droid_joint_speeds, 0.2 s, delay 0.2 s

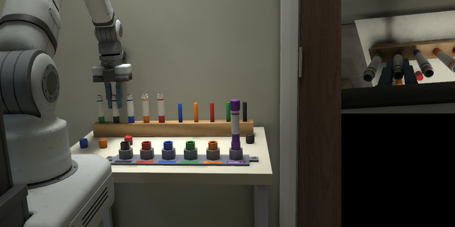R joints -1 36 98 0 46 1, 619 11 101, 0 0 -100, -1 -100 0, 18. Torso joints 536. Base. Camera -590 -374 353, 96 17 -23, 16 -99 -5

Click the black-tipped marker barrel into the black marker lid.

[0.00, -0.21, -0.05, 0.00, 0.26, 0.00, 0.91, 0.000, 0.000, 0.000, 0.00]
